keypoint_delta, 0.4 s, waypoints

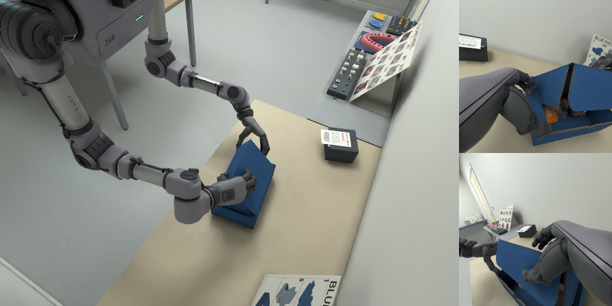R 45 776 517, 17 59 79, 98 -20 -5, 53, tips 18 14 124, 24 81 125, 5 84 125, -14 87 122, -36 87 109. L 101 859 668, -27 61 -75, -95 -4 31, 74, tips 18 -2 124, 25 -95 124, 5 -88 125, -14 -84 122, -36 -84 110. Base. Camera 944, 2 79 61, 100 -3 0

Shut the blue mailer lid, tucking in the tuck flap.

R474539510528524485533476496t496493500i500505500m500502501r500498500l500499500 L497510500510500499481504508t498498500i500503501m500500500r500500500l500500500 B500500500
